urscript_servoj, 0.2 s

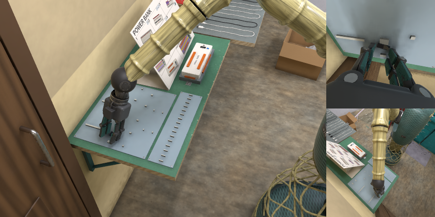R joints 127 3 22 80 -9 -30 134, 934 -3 29, 28 29 -91, -86 51 -10, 37. Torso joints 519. Camera 650 665 926, 8 -67 -74, -100 -9 -3
servoj([2.2174, 0.0560, 0.3810, 1.3981, -0.1621, -0.5259, 2.3451])
rq_move(171)
set_torso([0.519])

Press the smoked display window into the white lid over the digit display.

servoj([2.2167, 0.0558, 0.3808, 1.3978, -0.1619, -0.5250, 2.3452])
